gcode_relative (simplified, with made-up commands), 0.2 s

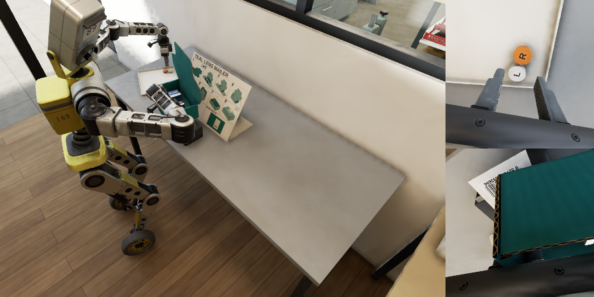R 383 -95 907, 45 0 -89, 0 100 0, 9. L 510 500 857, 0 0 -100, 33 94 0, 42. Base. Camera 113 -1061 1791, 30 60 -74, 89 -45 0

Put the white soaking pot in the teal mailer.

T1 G91 G1 X0.0 Y0.0 Z0.0 A0.0 B0.0 C0.0 S0.0
T2 G91 G1 X0.0 Y-0.5 Z-22.0 A0.0 B0.0 C-2.1 S41.8
